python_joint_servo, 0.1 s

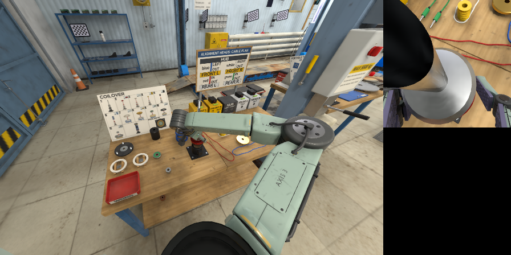R joints 35 104 -94 123 -114 89 -65, 722 138 128, 55 -17 -82, -40 -92 -8, 78. Torso joints 606. Base. Head 17 41. Camera 236 25 624, 72 22 -65, 30 -96 0
arm.servo_j([0.614, 1.812, -1.633, 2.153, -1.995, 1.560, -1.134])
arm.gripper.move(0.078)
torso.move(0.606)
base.move(0.000, 0.000, 0.000)
head.move(0.300, 0.714)

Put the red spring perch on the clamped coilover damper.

arm.servo_j([0.581, 1.812, -1.640, 2.129, -1.978, 1.606, -1.063])
arm.gripper.move(0.066)
head.move(0.297, 0.714)
